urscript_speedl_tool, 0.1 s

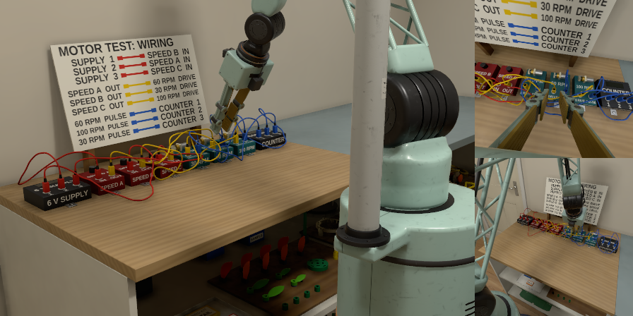R -53 367 1671, -36 85 38, 72 0 70, 30. Camera 489, -1 27 96, 100 2 0

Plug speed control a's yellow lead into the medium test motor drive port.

speedl(in_tool([0.007, 0.000, -0.146, -0.03, -0.01, 0.01]), a=5)
rq_move(154)
